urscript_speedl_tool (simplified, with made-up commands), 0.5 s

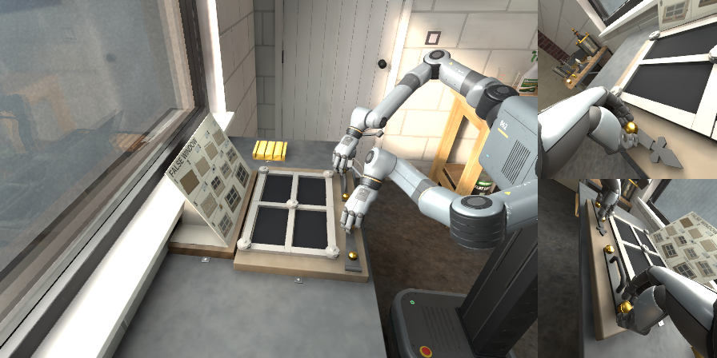R 298 689 1059, -1 100 -1, -74 -1 -67, 25, tips 17 26 123, 25 68 124, 6 67 124, -13 40 66. L 254 689 734, 0 100 0, 61 0 79, 23, tips 17 -26 124, 25 -66 125, 6 -66 125, -13 -40 66. Base. Camera 718, -1 57 82, 100 1 0

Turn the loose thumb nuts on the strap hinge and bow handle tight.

right: speedl(in_tool([-0.001, -0.001, 0.000, 0.00, 0.00, 0.34]), a=5)
right: rq_move(210)
right: set_thumb([0.000, 0.006, -0.002])
right: set_index([-0.001, -0.004, 0.000])
right: set_middle([0.000, -0.007, -0.001])
right: set_ring([0.000, 0.000, 0.000])
left: speedl(in_tool([0.000, -0.001, 0.000, 0.00, 0.00, 0.34]), a=5)
left: rq_move(250)
left: set_thumb([0.004, -0.045, -0.017])
left: set_index([-0.001, 0.023, -0.009])
left: set_middle([0.000, 0.022, -0.011])
left: set_ring([0.000, 0.000, -0.006])
set_base([0.000, 0.000, 0.000])
